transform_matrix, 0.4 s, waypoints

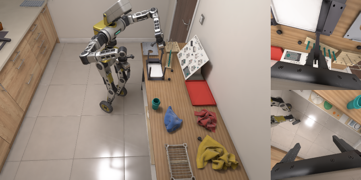R 420 -371 282, 0 0 -100, 97 -23 0, 110. L 517 206 169, 29 18 -94, -54 84 0, 13. Base. Camera 1000 -1190 1238, -32 57 -76, 85 52 3
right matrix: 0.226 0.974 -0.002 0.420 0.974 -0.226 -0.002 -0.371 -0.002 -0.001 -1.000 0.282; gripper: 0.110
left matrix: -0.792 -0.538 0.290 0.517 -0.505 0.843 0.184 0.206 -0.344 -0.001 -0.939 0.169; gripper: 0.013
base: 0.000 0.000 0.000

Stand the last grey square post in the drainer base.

left matrix: -0.792 -0.538 0.289 0.517 -0.507 0.843 0.180 0.206 -0.340 -0.004 -0.940 0.159; gripper: 0.000
